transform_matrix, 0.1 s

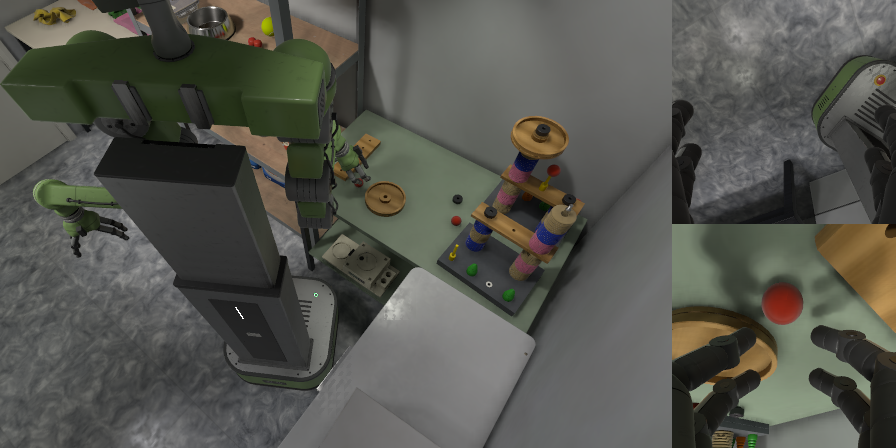R 402 -303 804, 10 -47 -88, 97 22 0, 39, tips 18 -27 147, 18 28 146, -18 27 146, -18 -27 146. L 12 509 842, 0 0 -100, 51 -86 0, 126, tips 18 74 147, 18 -74 147, -18 -74 147, -18 74 147. Base. Camera -546 -357 1942, 53 9 -84, 12 -99 -3
right matrix: -0.199 0.975 0.103 0.402 0.855 0.224 -0.468 -0.303 -0.479 -0.005 -0.878 0.804; gripper: 0.039; thumb: 0.018 -0.027 0.147; index: 0.018 0.028 0.146; middle: -0.018 0.027 0.146; ring: -0.018 -0.027 0.146
left matrix: 0.859 0.511 -0.001 0.012 0.511 -0.859 -0.003 0.509 -0.002 0.002 -1.000 0.842; gripper: 0.126; thumb: 0.018 0.074 0.147; index: 0.018 -0.074 0.147; middle: -0.018 -0.074 0.147; ring: -0.018 0.074 0.147
base: 0.000 0.000 0.000

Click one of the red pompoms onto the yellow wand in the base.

right matrix: -0.199 0.975 0.102 0.401 0.855 0.224 -0.468 -0.303 -0.479 -0.006 -0.878 0.795; thumb: 0.018 -0.027 0.146; ring: -0.018 -0.027 0.147
